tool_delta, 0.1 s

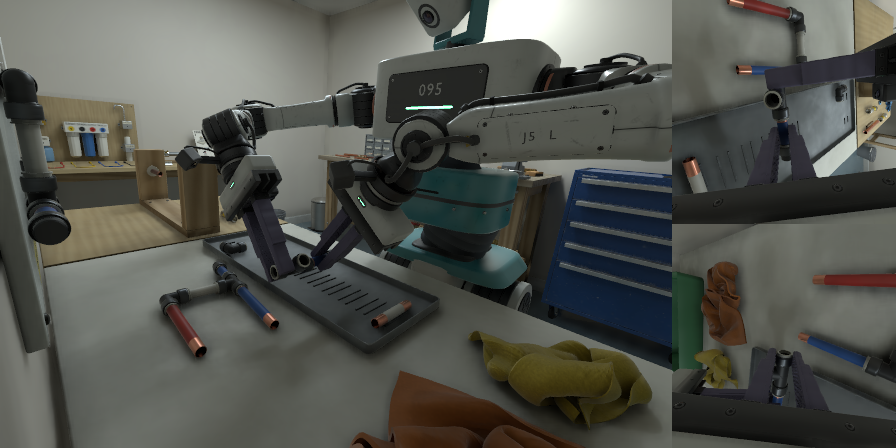R -76 200 440, 44 77 -47, -53 64 55, 25. L -11 197 490, -44 77 47, -53 -64 55, 14. Base. Camera 282, 1 27 96, 100 -5 0

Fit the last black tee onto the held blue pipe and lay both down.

R489500504500494501475 L513500498500504500486
